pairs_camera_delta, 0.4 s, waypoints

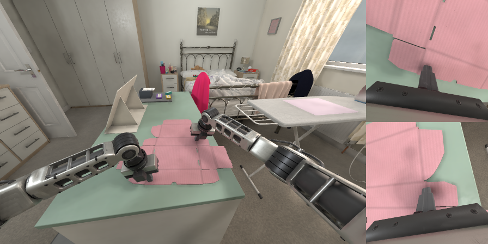R 77 93 683, -18 57 80, 98 6 18, 0. L -131 221 481, 13 73 67, 98 -20 2, 0. Base. Head -8 32. Camera 459, 0 -85 -53

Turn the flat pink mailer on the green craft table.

R: position x=-38 y=+7 z=-1 rotation rx=+0.1 ry=+1.1 rz=-1.8 | L: position x=+35 y=+31 z=-39 rotation rx=+0.6 ry=-1.5 rz=+2.0 grip=+1 | base forward=+0 left=+0 turn_left=+0.0
